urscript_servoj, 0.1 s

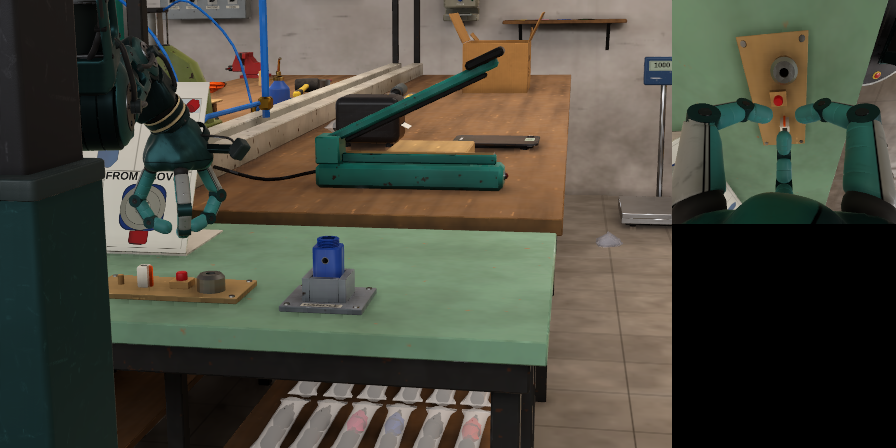R joints -17 14 89 -30 -76 -132, 503 74 84, 0 -1 -100, -86 52 -1, 29, tips 0 -23 136, 20 12 137, -20 11 136. Torso joints 757. Base. Camera -844 -527 393, 94 27 -20, 27 -96 -2
servoj([-0.3015, 0.2418, 1.5595, -0.5246, -1.3261, -2.2962])
rq_move(204)
set_thumb([0.000, -0.023, 0.136])
set_index([0.020, 0.012, 0.137])
set_middle([-0.020, 0.011, 0.136])
set_torso([0.757])
set_base([0.000, 0.000, 0.0000])

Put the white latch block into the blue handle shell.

servoj([-0.3927, 0.2700, 1.4712, -0.5361, -1.2854, -2.2385])
set_index([0.020, 0.011, 0.136])
set_middle([-0.019, 0.011, 0.136])
set_base([0.000, 0.000, -0.0004])
